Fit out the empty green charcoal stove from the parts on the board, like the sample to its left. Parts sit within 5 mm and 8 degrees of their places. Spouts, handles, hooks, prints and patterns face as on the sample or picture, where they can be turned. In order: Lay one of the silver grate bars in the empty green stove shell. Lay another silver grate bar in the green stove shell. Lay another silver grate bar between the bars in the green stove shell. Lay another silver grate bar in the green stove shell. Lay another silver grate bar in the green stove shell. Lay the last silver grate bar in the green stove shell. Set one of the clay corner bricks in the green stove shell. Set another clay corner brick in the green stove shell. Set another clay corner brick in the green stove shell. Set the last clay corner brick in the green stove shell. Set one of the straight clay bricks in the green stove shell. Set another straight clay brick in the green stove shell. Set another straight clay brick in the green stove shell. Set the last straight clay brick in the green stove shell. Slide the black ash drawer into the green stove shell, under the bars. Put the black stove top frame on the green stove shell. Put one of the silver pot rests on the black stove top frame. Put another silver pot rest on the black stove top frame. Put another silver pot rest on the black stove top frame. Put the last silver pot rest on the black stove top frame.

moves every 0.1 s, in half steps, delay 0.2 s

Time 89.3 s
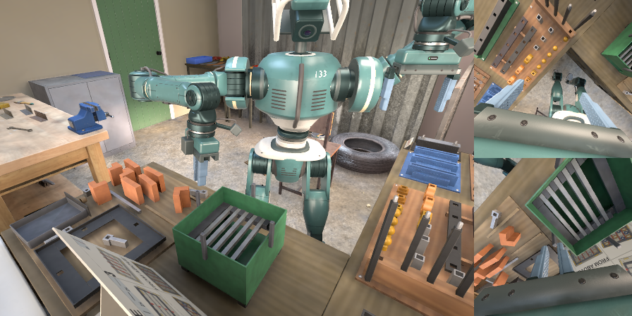C528 R468590386488599493543499410017e426542446 L598547393500600500401500515110e657495440

R417520546502538501500
R417524546502538501500
R417528546499538502500
R417530546499536502500
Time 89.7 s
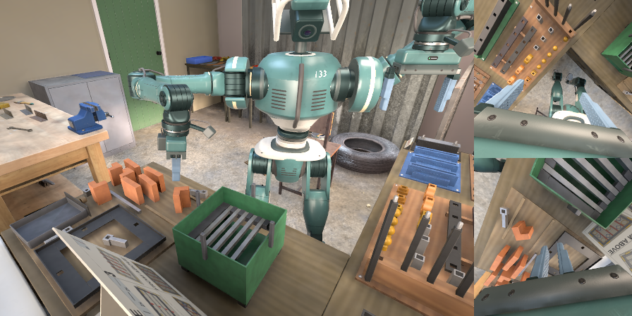C528 R453592394487599497520499402017e419545461 L598547393500600500401500515110e657495440

R419530547502536501500
R420530545502538501500
R418530544500538500500
R417530546500538500500
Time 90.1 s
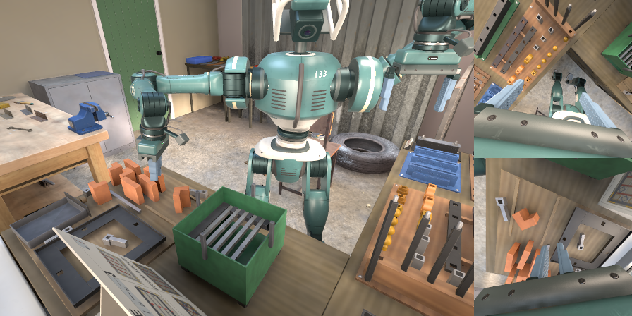C528 R433599406486599501489500401017e416548476 L598547393500600500401500515110e657495440

R420530545500536500500
R420530545502538501500
R420530545501538503500
R426532542499534502500
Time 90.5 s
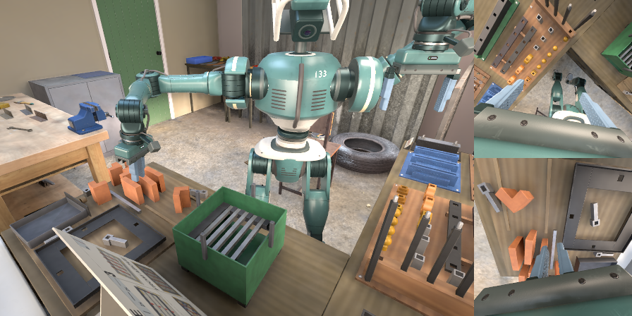C528 R416606415487599505462500408017e416549488 L598547393500600500401500515110e657495440

R439532534500528500500
R457534524500520500500
R476534513500510500500
R491526505499504502500
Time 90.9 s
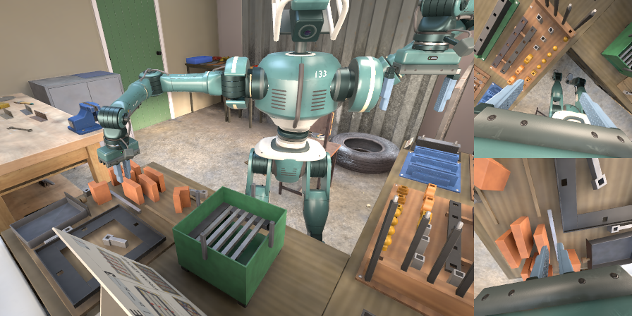C528 R401612424489599508440500420017e417549494 L598547393500600500401500515110e657495440

R497514501
hold
R500502500
hold
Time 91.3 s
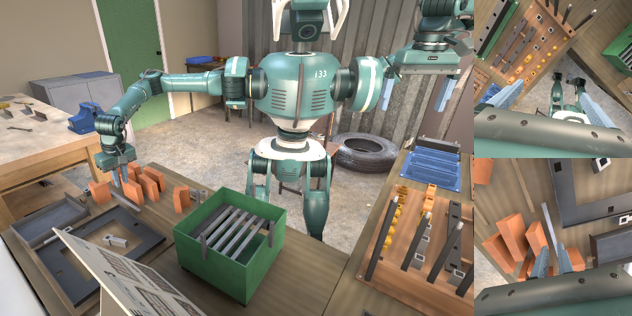C528 R397618426489599509436499423017e417550494 L598547393500600500401500515110e657495440

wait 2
R503502499497498496483
R503504499495498491500
R502508501493498488500
R500512500489498486500
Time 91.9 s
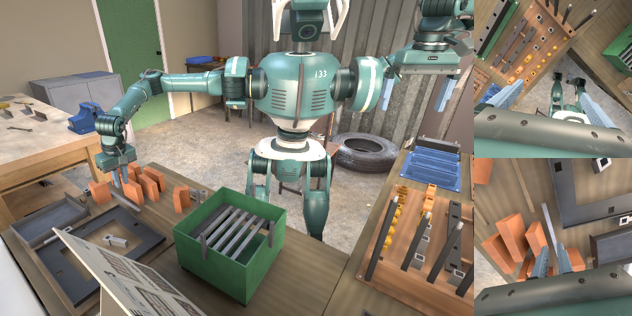C528 R398618426489599508437499423012e417550494 L598547393500600500401500515110e657495440

R500518500490498488500
R500526500495498493500
R501544498497500496500
R501560498
